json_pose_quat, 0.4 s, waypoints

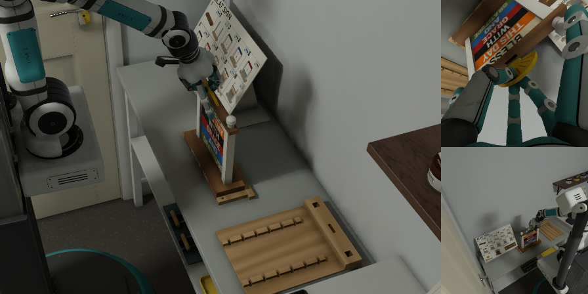R 487 57 316, 41 17 -90, 91 0 42, 4, tips 0 -10 146, 94 -31 143, 6 7 147, -6 8 146, -89 -29 145. Base. Camera 55 -1212 1360, 26 68 -69, 95 -32 4
{"arm": {"position": [0.487, 0.057, 0.316], "rotation": [0.094, 0.676, 0.701, 0.208], "gripper": 0.004, "thumb": [0.000, -0.010, 0.146], "index": [0.094, -0.031, 0.143], "middle": [0.006, 0.007, 0.147], "ring": [-0.006, 0.008, 0.146], "little": [-0.089, -0.029, 0.145]}, "base": [0.000, 0.000, 0.000]}

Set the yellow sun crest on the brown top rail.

{"arm": {"position": [0.489, 0.057, 0.312], "rotation": [0.093, 0.676, 0.701, 0.209], "gripper": 0.000, "thumb": [0.000, 0.006, 0.136], "index": [0.091, -0.030, 0.145], "middle": [-0.005, -0.007, 0.136], "ring": [0.002, -0.002, 0.138]}}
